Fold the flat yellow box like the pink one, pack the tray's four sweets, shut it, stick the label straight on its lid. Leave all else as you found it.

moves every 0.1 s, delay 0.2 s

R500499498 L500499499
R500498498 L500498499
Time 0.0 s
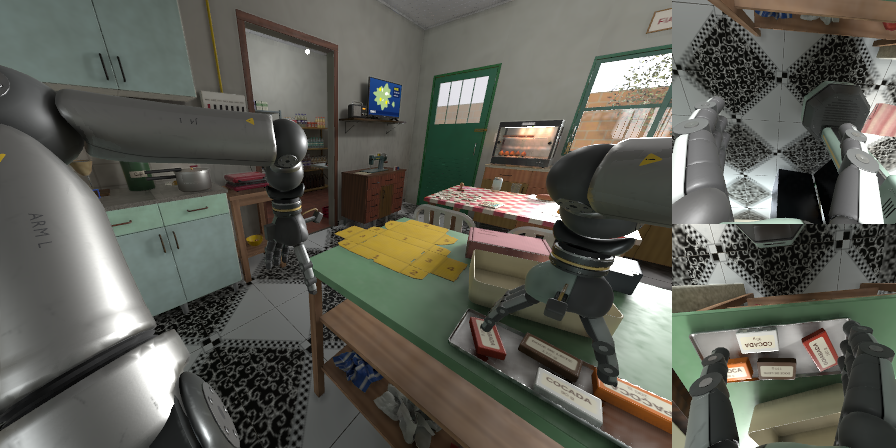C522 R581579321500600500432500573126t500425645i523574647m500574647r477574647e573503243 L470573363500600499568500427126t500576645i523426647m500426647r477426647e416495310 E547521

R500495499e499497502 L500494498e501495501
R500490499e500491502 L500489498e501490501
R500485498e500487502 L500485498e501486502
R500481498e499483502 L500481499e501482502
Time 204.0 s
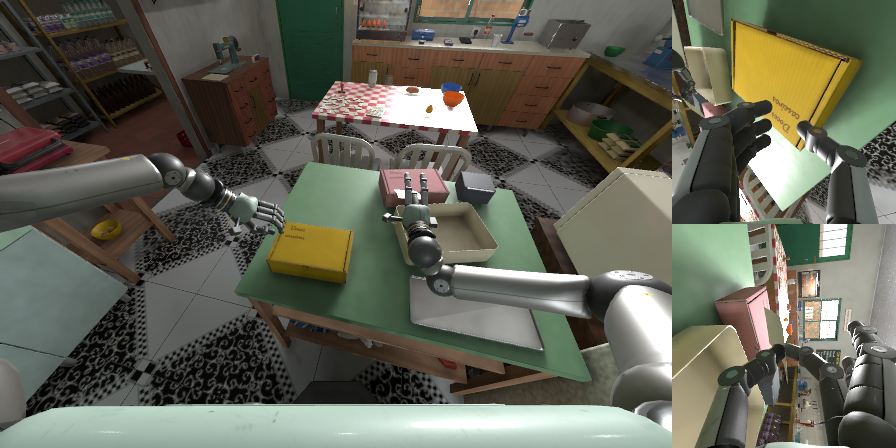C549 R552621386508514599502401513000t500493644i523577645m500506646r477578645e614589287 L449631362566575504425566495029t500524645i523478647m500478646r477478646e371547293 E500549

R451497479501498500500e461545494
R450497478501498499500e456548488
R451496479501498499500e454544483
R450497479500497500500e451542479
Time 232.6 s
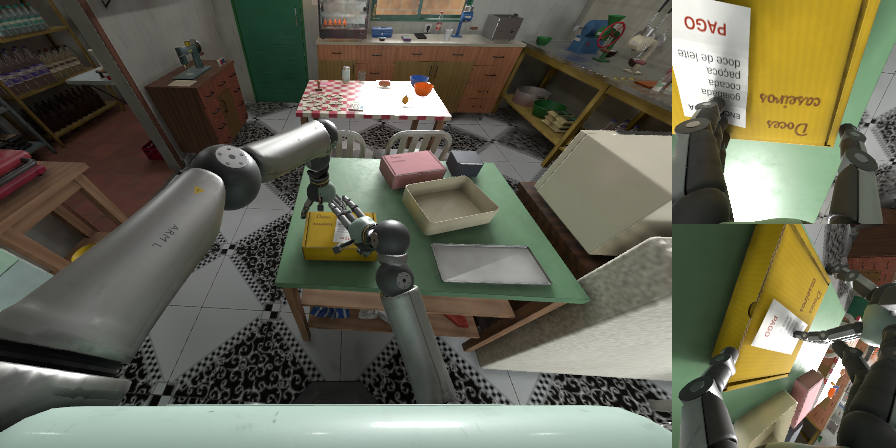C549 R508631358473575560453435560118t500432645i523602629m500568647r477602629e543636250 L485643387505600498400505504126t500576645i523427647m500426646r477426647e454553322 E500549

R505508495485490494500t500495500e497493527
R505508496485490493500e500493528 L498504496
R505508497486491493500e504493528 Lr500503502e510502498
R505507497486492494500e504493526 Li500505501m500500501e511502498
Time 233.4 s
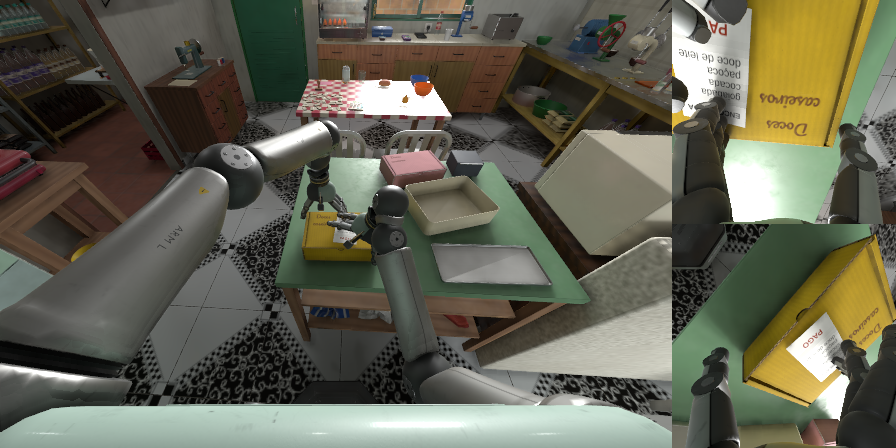C549 R512638353477595521429469564126t500424645i523602629m500574647r477602629e542631267 L485643387505600497400505503126t500576645i523428647m500426647r477425646e455552322 E500549

R502503498 Li500503501
R502503498 L498504496i500502501
R502503498 L498503496499500503500i500501501
R502503497 Lr500504502
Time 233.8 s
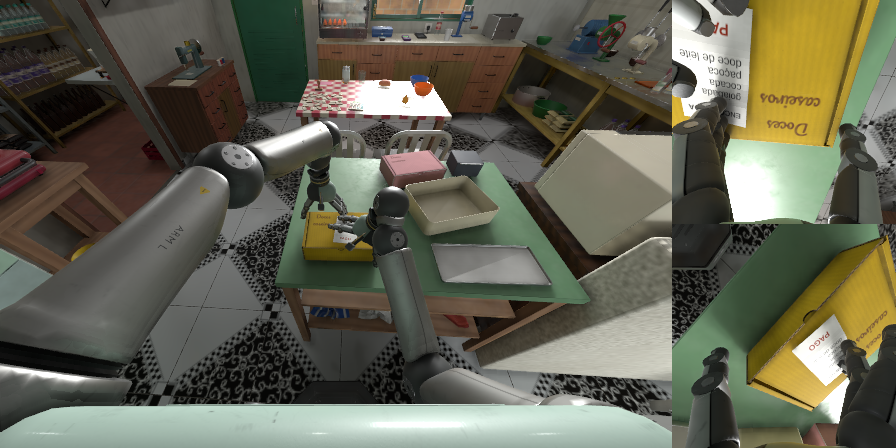C549 R513640353477595520429469564126t500424645i523602629m500574647r477602629e542632266 L485643387504600497400505503126t500576645i523428647m500426647r477426646e455551322 E500549

R502503497 Li500501501
R502503497 L498503496499499503500
R502503498
R503503498 Li500501500m500501500r500505502
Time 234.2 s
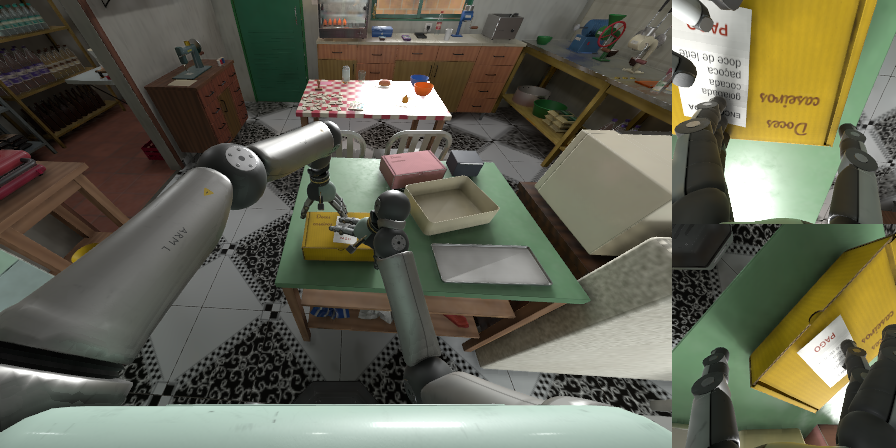C549 R514642352477595520429469564126t500424645i523602629m500574647r477602629e542633264 L485643387504600496400504503126t500576645i523427647m500426647r477425647e457552321 E500549

R502503498
R502503498 Li500499500
R502503497 Li500499500
R502503497 Lr500505501
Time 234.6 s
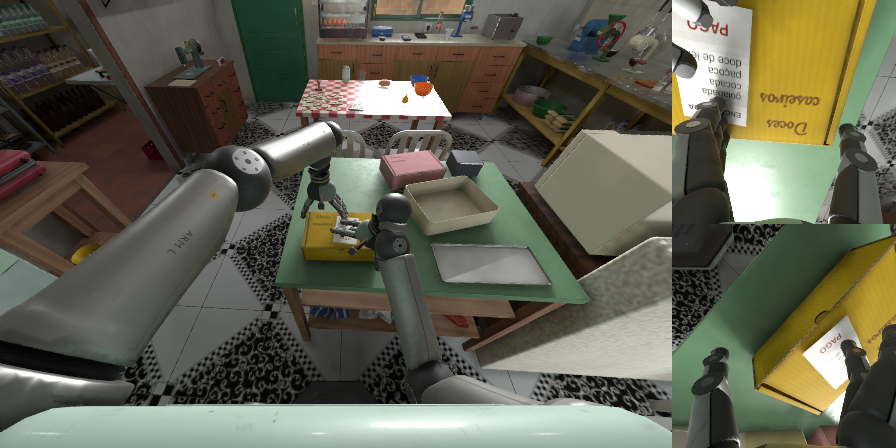C549 R515643351477595520429469564126t500424645i523602629m500574647r477602629e542633263 L485643387504600496400504503126t500576645i523427647m500426646r477425647e458552321 E500549

R501503498
R501503499 Li500499499
R500503499 Lr500506502
R500504499
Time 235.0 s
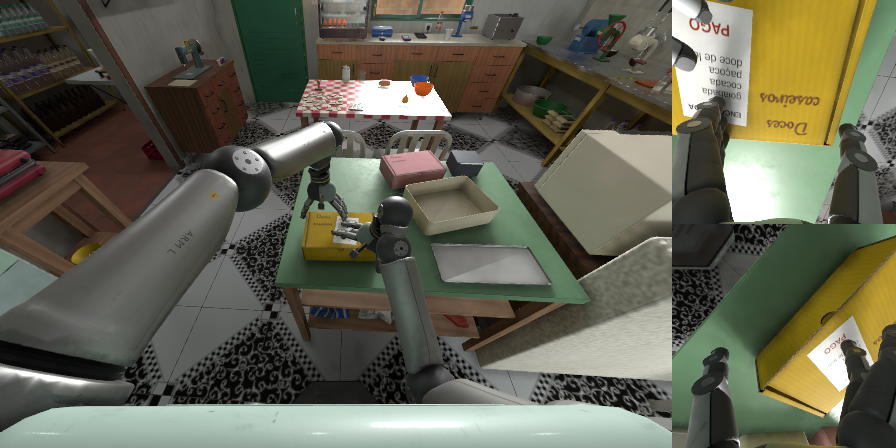C549 R516644350477595521429469564126t500424645i523602629m500574647r477602629e542634262 L485643387504600496400504504126t500576645i523427647m500426646r477425646e458552321 E500549

R500504499
R500504499
Lr500506503
R500501500
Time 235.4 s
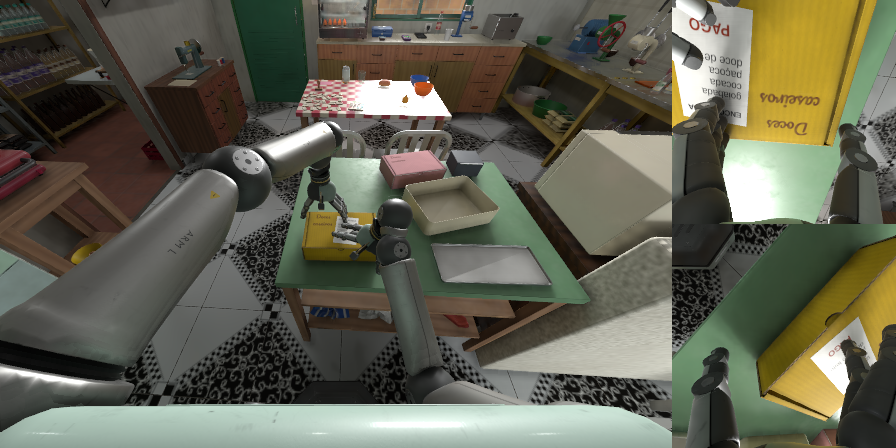C549 R516646350477595520429469564126t500424645i523602629m500574647r477602629e542634260 L485643387504600496400504503126t500576645i523426646m500426646r477425646e458552321 E500549

hold
hold
hold
R499501498 Lr500507502
R499502498
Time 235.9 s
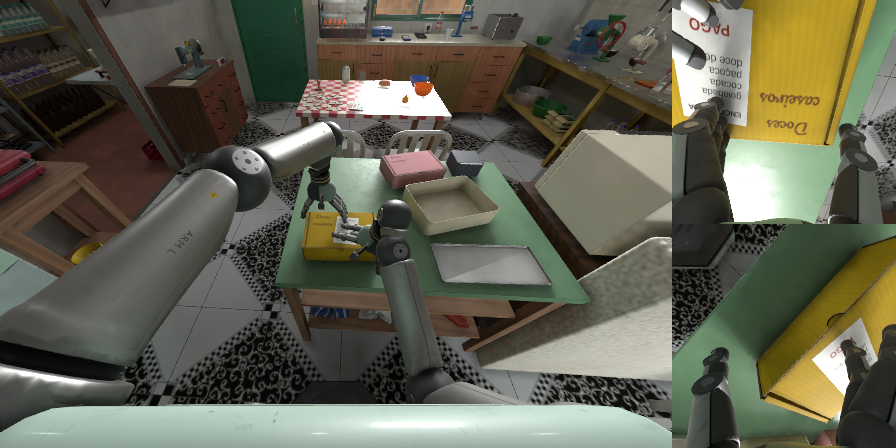C549 R516647350477595520429469564126t500424645i523602629m500574647r477602629e542634260 L485643387504600496400504504126t500576645i523426646m500426646r477426647e458552321 E500549

R500502497
R500502497 Lm500500501
hold
Lr500507503
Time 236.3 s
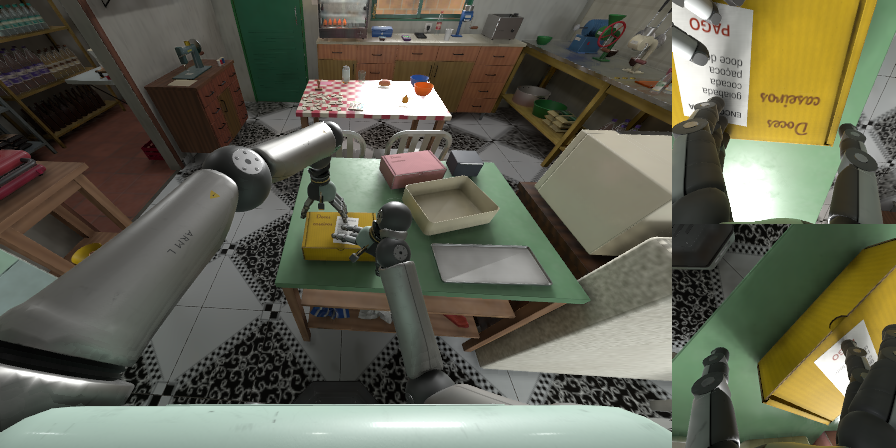C549 R516648349477595521429469564126t500424645i523602629m500575646r477602629e542634259 L485643387504600496400504504126t500576645i523426646m500426646r477426646e458552321 E500549

Rm500498501
hold
Rm500497501
Lm500500499
R501500499
R502500499m500497501
R502500499
R502500500m500496501
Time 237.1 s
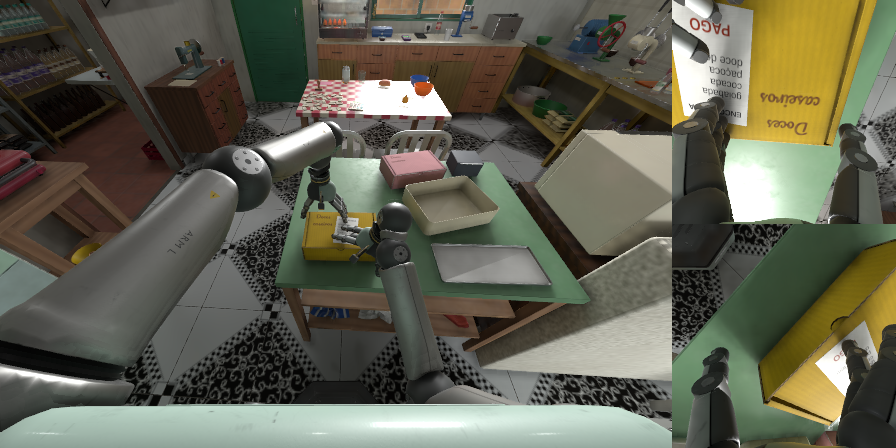C549 R516648349477595521429469564126t500424645i523602629m500575646r477602629e542634258 L485643387504600496400504504126t500576645i523426646m500426646r477426646e458552321 E500549

R503500500 Lr500507503
R503500499
R503500499m500496502
hold
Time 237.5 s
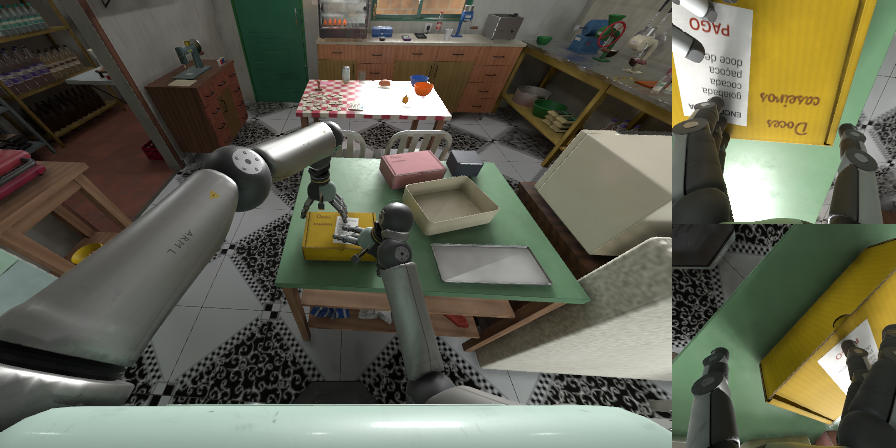C549 R517648349477595521429469564126t500424645i523602629m500575646r477602629e542634258 L485643387504600496400504504126t500576645i523426646m500426646r477426647e458552321 E500549

hold
Lm500501501
hold
R500501500
R500503500
R500504499m500495502
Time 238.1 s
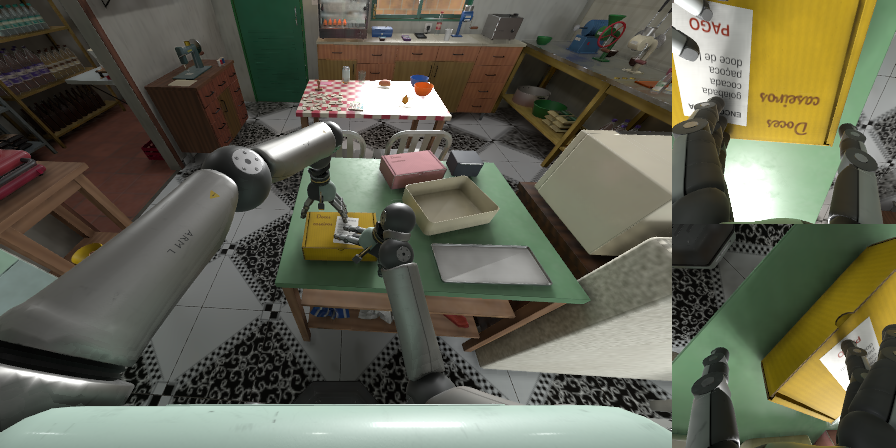C549 R517648349477595521429469563126t500424645i523602629m500575646r477602629e542634258 L485643387504600496400504504126t500576645i523426646m500426647r477426647e458552321 E500549

R500505499
R500505500m500494502
R501505500
R501504500m500492503
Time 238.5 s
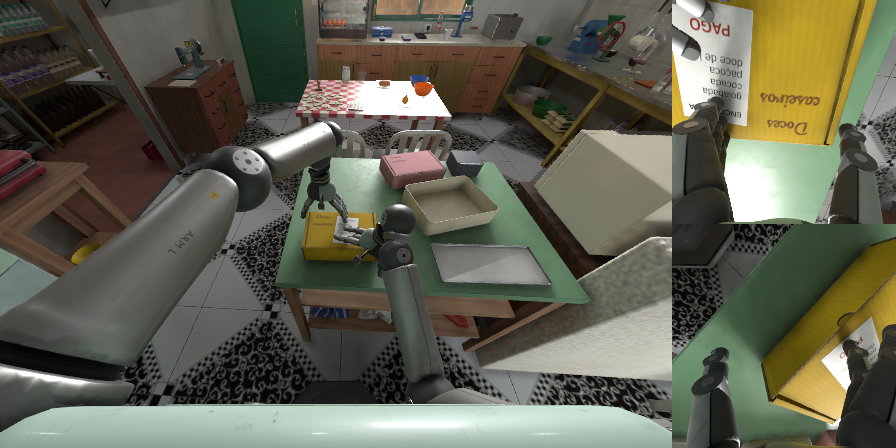C549 R517649349476595522429468563126t500424645i523602629m500577646r477602629e542635257 L485643388504600496400504503126t500576645i523426646m500426647r477426647e458553321 E500549

R502503500
R503503500m500490504 Lm500501500
R503503500m500489504 Lr500508502
R503502500m500488505
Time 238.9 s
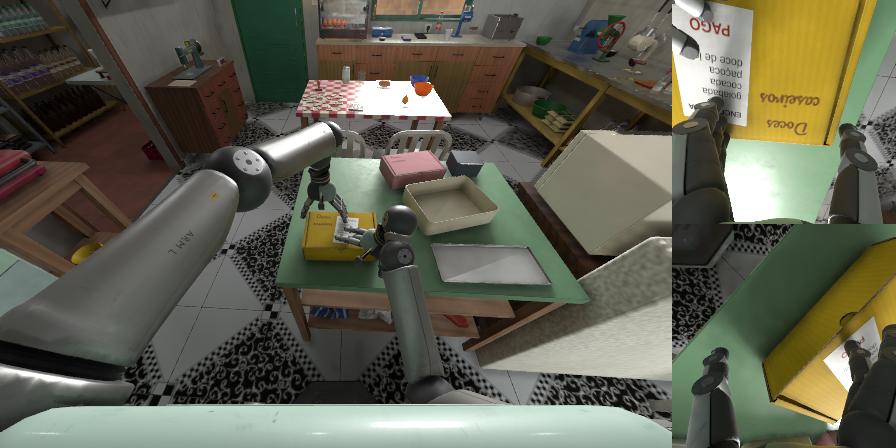C549 R518649349476595522429468563126t500424645i523602629m500578645r477602629e541635257 L485643388504600496400504503126t500576645i523426646m500426647r477426647e458553321 E500549

R504502500m500487505
Rm500485506
R504502500m500484506 Lr500508503
R504502500m500483506
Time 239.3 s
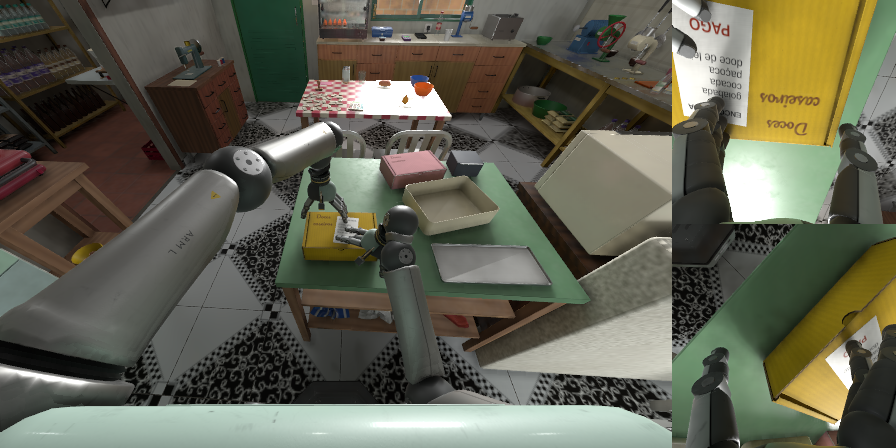C549 R519649349476595521429468563126t500424645i523602629m500579644r477602629e542635257 L485643387504600496400504503126t500576645i523426646m500426646r477426646e458553321 E500549

Rm500482506
Rm500481506
Rm500481506
Rm500480507
R502499500499501500500 L499500496500500504500r500509504
R501493500500501501500m500479507 L499495495501500506500
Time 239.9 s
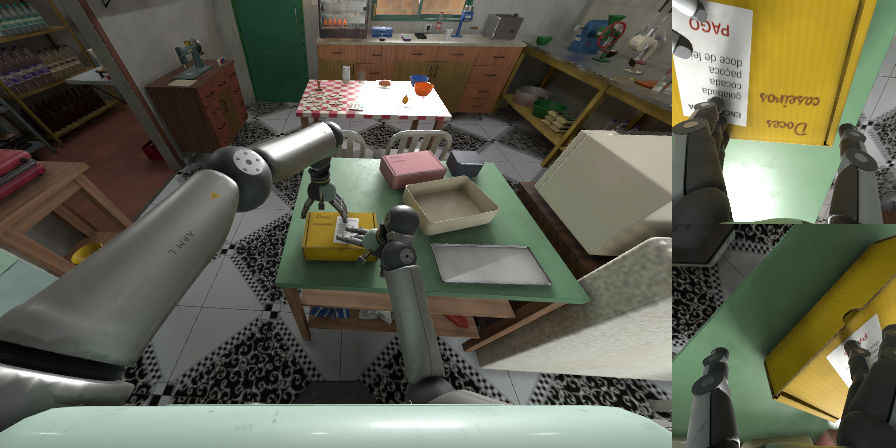C549 R519649349476595521429468563126t500424645i523602629m500578645r477602629e542635257 L485643387504600496400504503126t500576645i523426646m500426646r477426646e458553321 E500549

R502489498501502502500 L500491495503500508500
R504487493503503502500 L501488495503500508500
R510488484504506503500m500497501 L507490488502499506500r500504501
R520491472505510504500m500511497 L517495475m500499500r500496498
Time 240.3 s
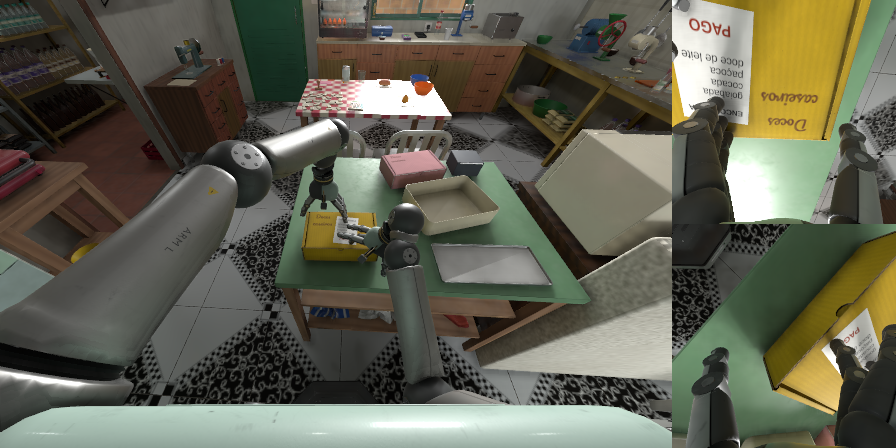C549 R520645347474593524432464563117t500424645i523602629m500559652r477602629e541635255 L486639386495600499400495504126t500576645i523426646m500426647r477432649e460549320 E500549

R526494464506513504500m500515495 L517501475r500493497
R526495462506514504500 L509508486
R526496464506514505500m500507497e501500451 L502512495
R526496465506514505500 L499509499r500498499
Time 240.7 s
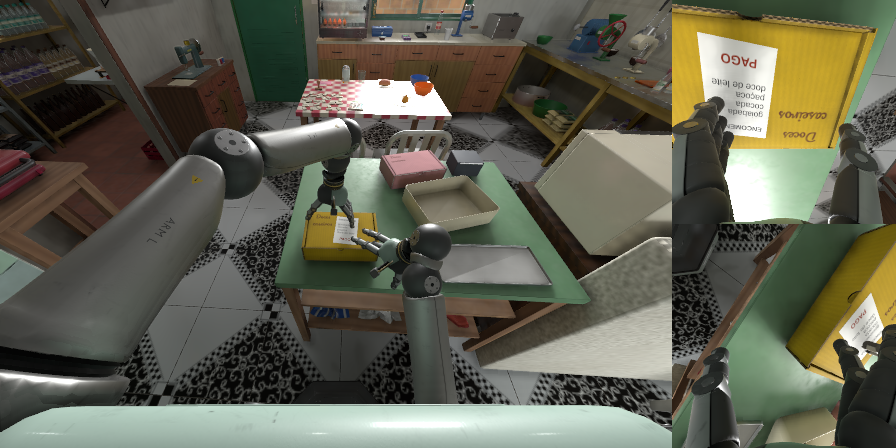C549 R530642335473589537446454571126t500424645i523602629m500571648r477602629e542637237 L492640379492600500400492503126t500575645i523426646m500425647r477428647e456547321 E500549

R519497474504511503500e498496464 L499502499m500501500r500499500
R510499488m500501500e503498483 L499494499
R503500498500501500500e504500498 L489490500r500499500
Re502501502 L471492502
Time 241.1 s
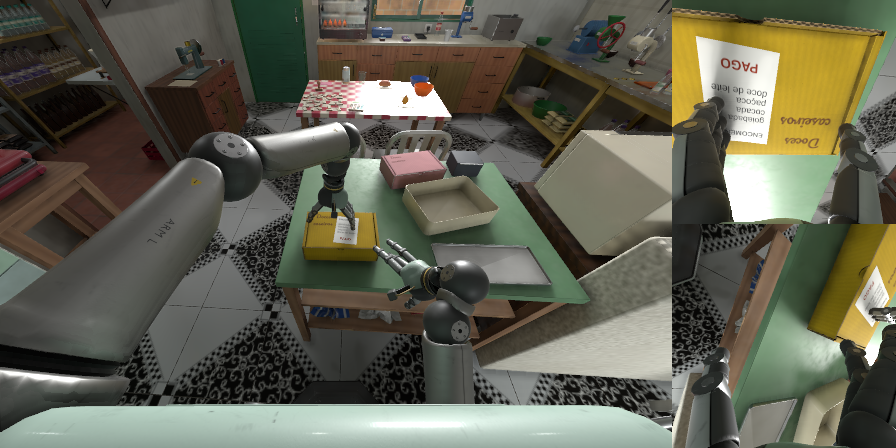C549 R539641324475585546460447575126t500424645i523602629m500573647r477602629e541636223 L492641380494600500400494503126t500575645i523426646m500425646r477426647e456548322 E500549

L466500502
L480508500
L496511498
L501507499
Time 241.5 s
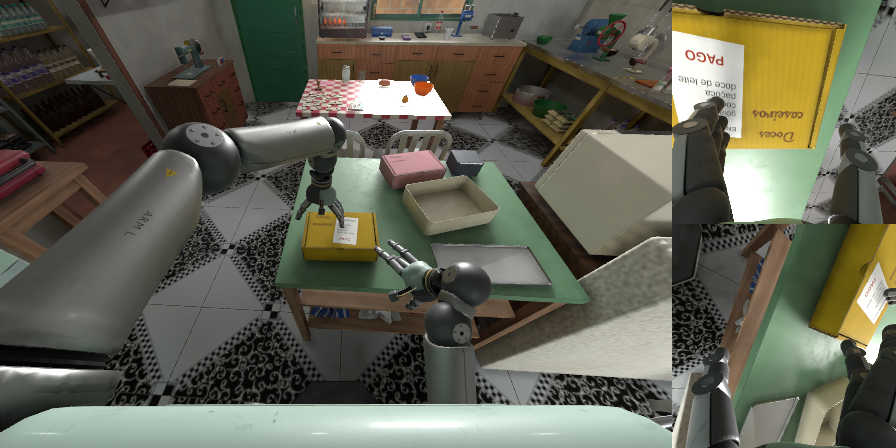C549 R539641324475585546460447575126t500424645i523602629m500574647r477602629e542636221 L482640380493600500400493503126t500576645i523426646m500426647r477426646e447546323 E500549

L501501498r500501500
L501494498
L499490492m500499500
L497492480e482484500
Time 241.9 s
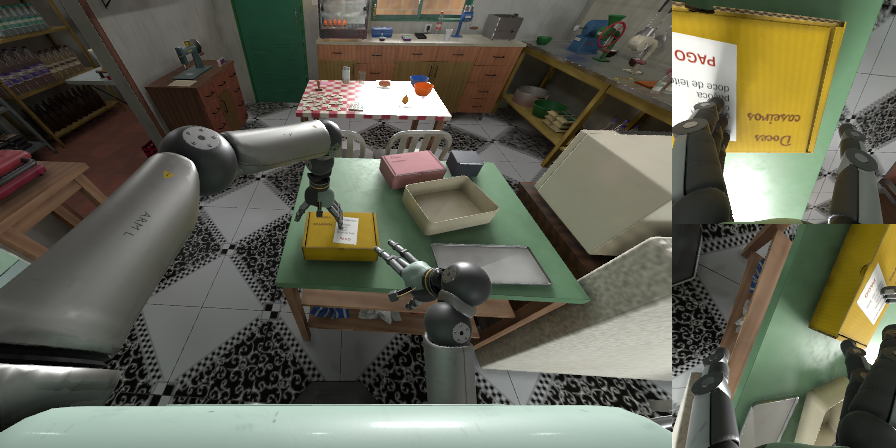C549 R539641324475585546460448575126t500424645i523602629m500574647r477602629e542636221 L482640380493600500400493503126t500576645i523426646m500426647r477426646e446546323 E500549

L495496471e474480499
L494498468
L496502476500500500500
L498509488
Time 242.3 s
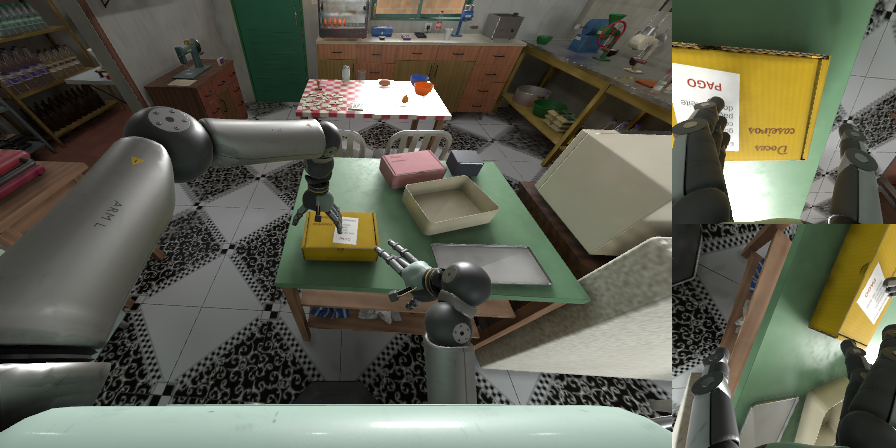C549 R539640324475585546460447575126t500424645i523602629m500574647r477602629e542636221 L480638370492600500400492503126t500576645i523426646m500425646r477426646e436539323 E500549

L499512497
L500508500
L500500499m500501500
L500492499r500500501
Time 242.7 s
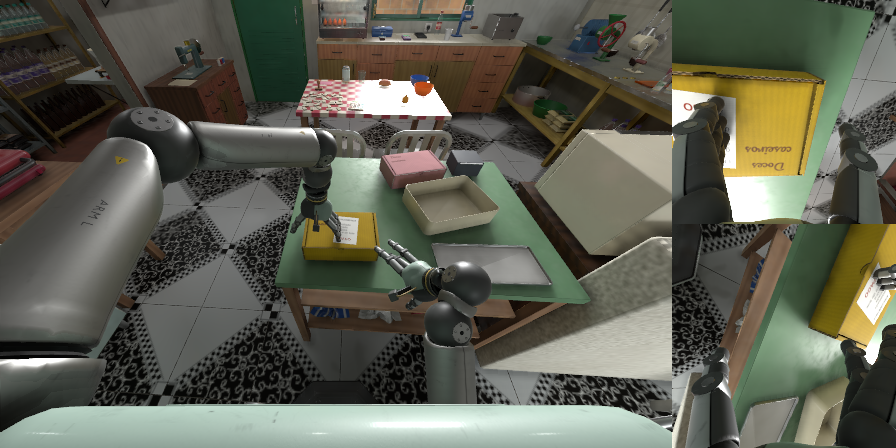C549 R539640324475585546460447575126t500424645i523602629m500574647r477602629e542636222 L479641368493600501400493503126t500576645i523426646m500425646r477426646e433540323 E500549

L506489501
L515492505
L516500505
L509509502
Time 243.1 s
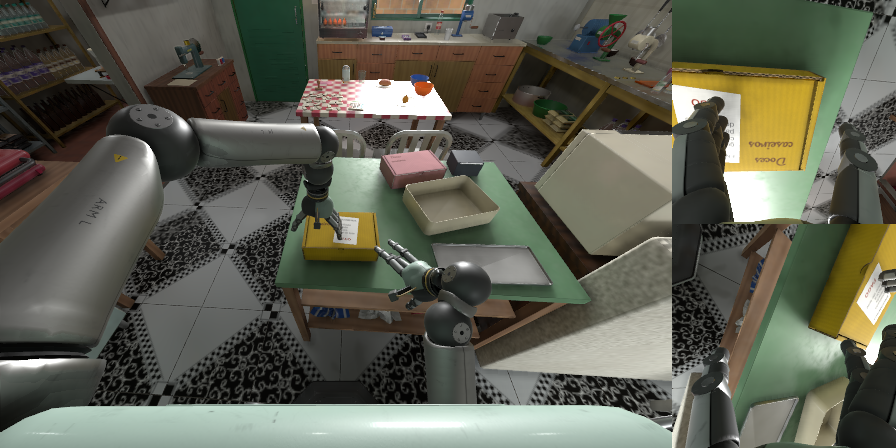C549 R539640324475585546460448575126t500424645i523602629m500574647r477602629e542636221 L482638368493600500400493503126t500576645i523426646m500426647r477425647e437539322 E500549

L502511500
L498507500
L498501499r500501500
L499492499
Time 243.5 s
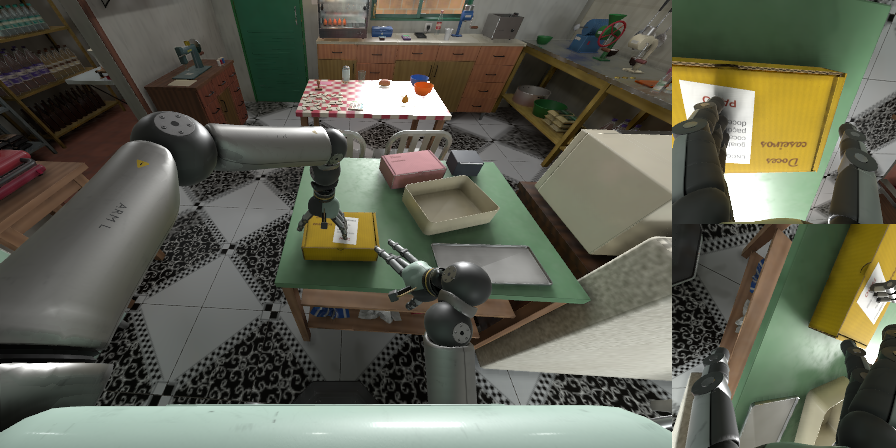C549 R539640324475585546460447575126t500424645i523602629m500574647r477602629e542636222 L485641370493600500400493503126t500576645i523426646m500426646r477425646e439541323 E500549

L505489496
L514492489r500501500
L515500487
L508508492
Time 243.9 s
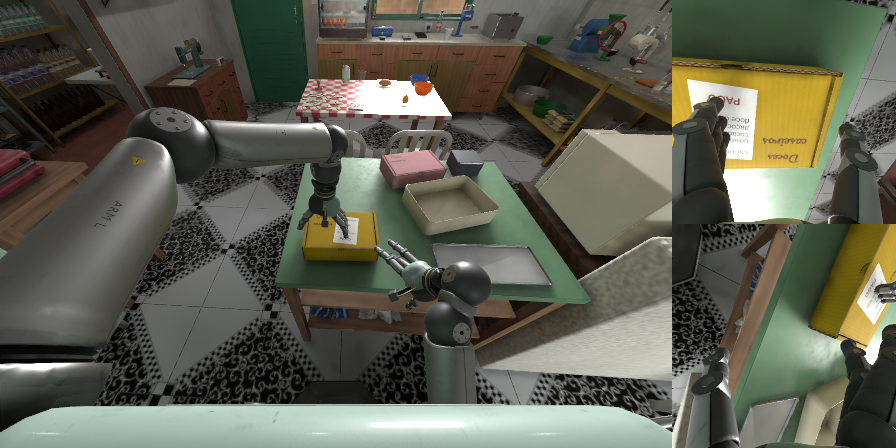C549 R539640324475585546460448575126t500424645i523602629m500574647r477602629e542636221 L487638367493600500400493503126t500576645i523426646m500426646r477426647e440540322 E500549

L502512497
L499508500
L499505500
hold
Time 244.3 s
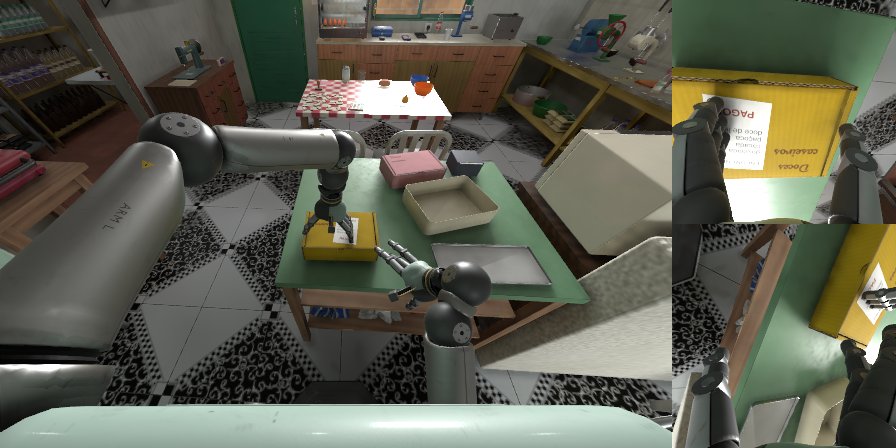C549 R539640324475585546460447575126t500424645i523602629m500574647r477602629e542636222 L489641366493600500400493503126t500576645i523426646m500426646r477426646e441542323 E500549

hold
L499492499i500501501e507492499
L498481499e506481497
L494476500e503478497
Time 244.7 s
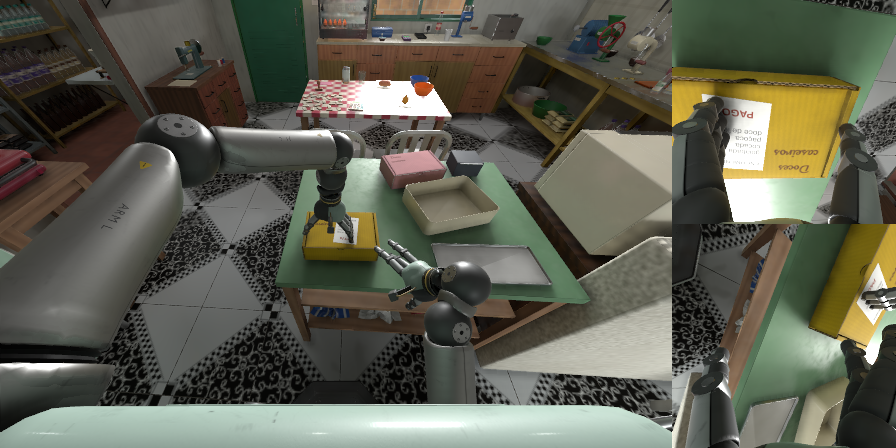C549 R539641324475585546460448575126t500424645i523602629m500574647r477602629e542636222 L489641366494600500400494503126t500576645i523426646m500426646r477426646e441541323 E500549

L488478499e495481497
L481481501e487487498
L475485502e483490498
L474487503e483491498
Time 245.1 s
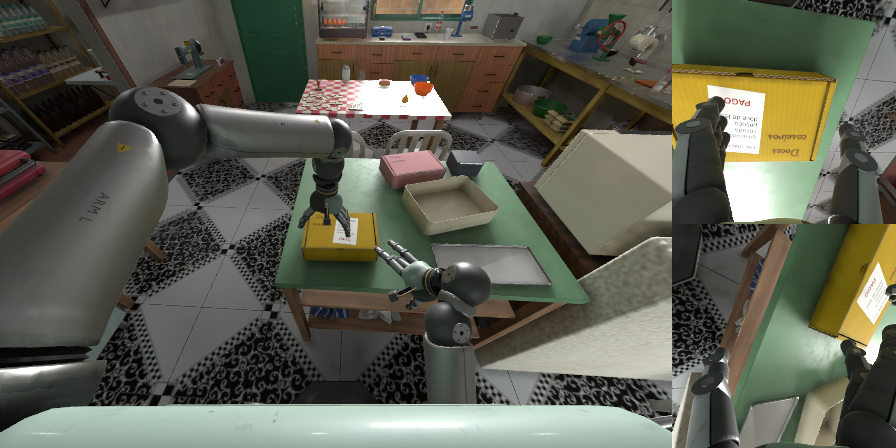C549 R539641324475585546460447575126t500424645i523602629m500574647r477602629e541636221 L484632367492600500400492503126t500576645i523426647m500426646r477426646e437532322 E500549

L475487503
L475487503
L475487502
L474487502
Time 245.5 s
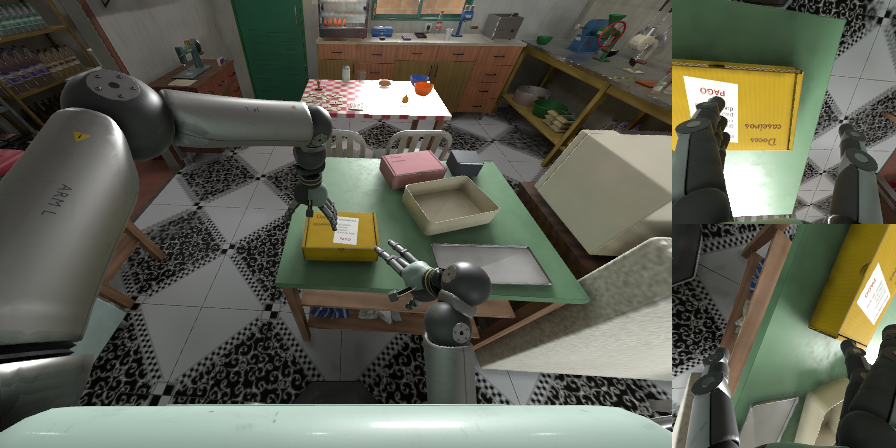C549 R539641324475585546460448575126t500424645i523602629m500574647r477602629e542636221 L474626368492600500400492503126t500576645i523426647m500426646r477426646e429528320 E500549

L476488502
L485492501
hold
hold
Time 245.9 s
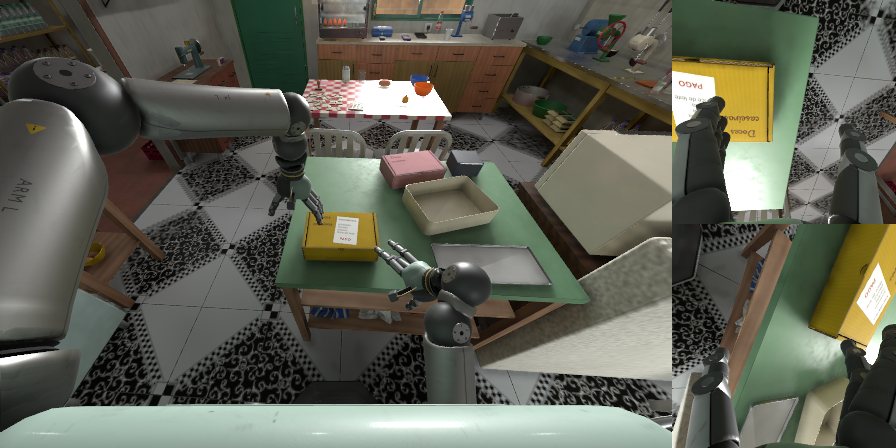C549 R539641324475585546460448575126t500424645i523602629m500574647r477602629e542636221 L464622370493600500400493503126t500576645i523426647m500426646r477426646e422526318 E500549

hold
hold
hold
hold
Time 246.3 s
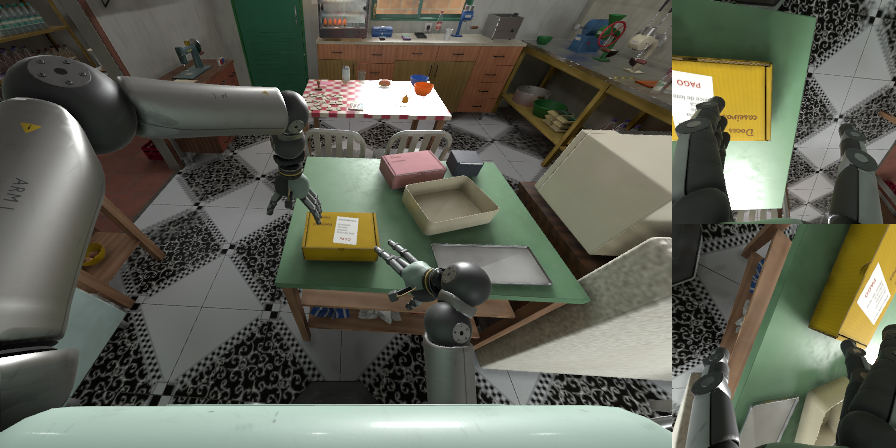C549 R539641324475585546460448575126t500424645i523602629m500574647r477602629e542636221 L464622369492600500400492503126t500576645i523426647m500426646r477426646e422525318 E500549

hold
L500499499
hold
hold
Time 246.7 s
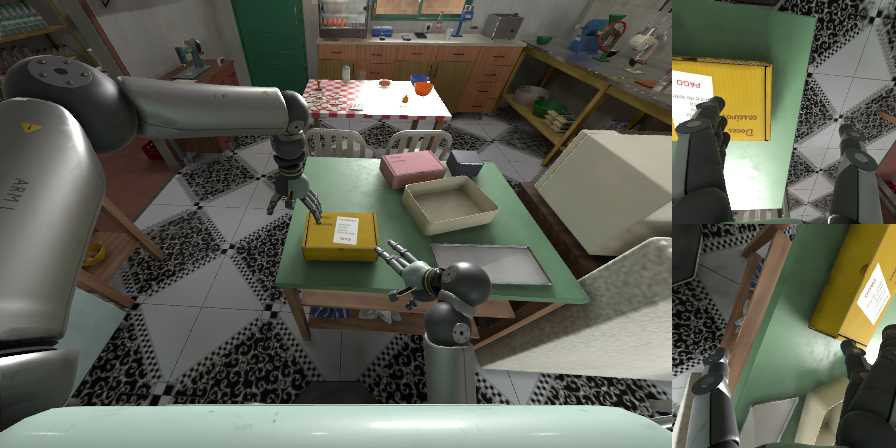C549 R539641324475585546460448575126t500424645i523602629m500574647r477602629e542636221 L464622369492600500400492503126t500576645i523426647m500426646r477426646e422525318 E500549

hold
hold
hold
hold
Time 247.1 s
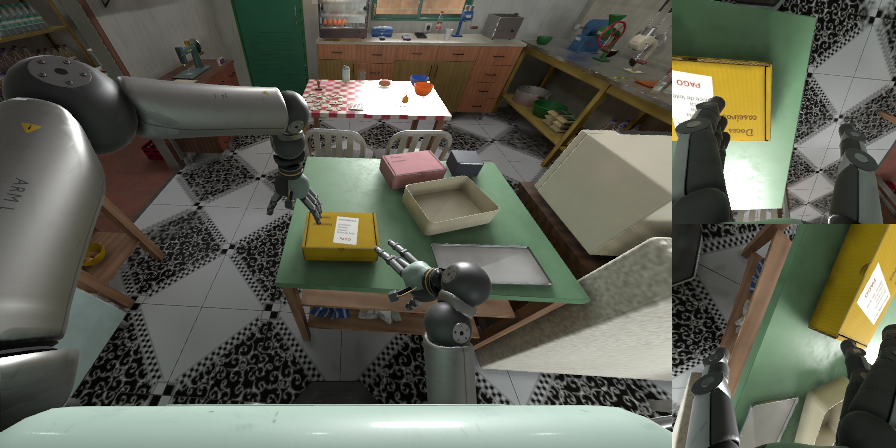C549 R539641324475585546460448575126t500424645i523602629m500574647r477602629e542636221 L464622369492600500400492503126t500576645i523426647m500426646r477426646e422525318 E500549

done
